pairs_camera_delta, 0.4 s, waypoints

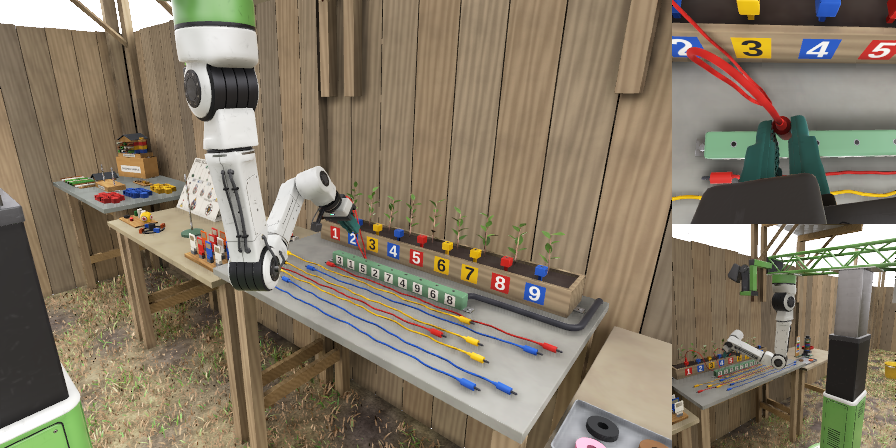R 53 12 1260, 51 57 65, 78 0 -62, 12. Base. Camera 538, -2 -95 -30

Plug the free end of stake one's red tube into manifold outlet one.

position x=-5 y=+39 z=+15 rotation rx=+8.2 ry=+3.0 rz=+7.2 grip=-12 | base forward=+0 left=+0 turn_left=+0.0
